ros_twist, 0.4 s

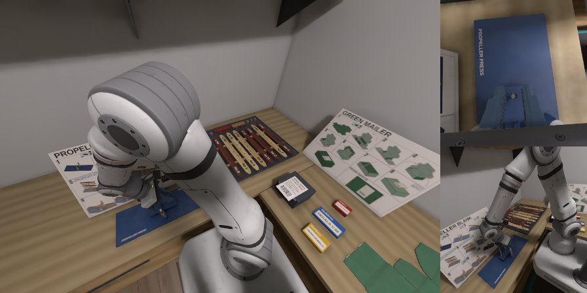R 339 200 82, 2 -50 -87, -100 -5 0, 19. Base. Camera -2 118 660, 64 -28 -71, -40 -92 0

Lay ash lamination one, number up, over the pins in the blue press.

twist: {linear: {x: 0.005, y: -0.013, z: 0.092}, angular: {x: 0.02, y: -0.01, z: 0.04}}
gripper: {position: 0.019}
cmd_vel: {linear: {x: 0.000, y: 0.000}, angular: {z: 0.000}}
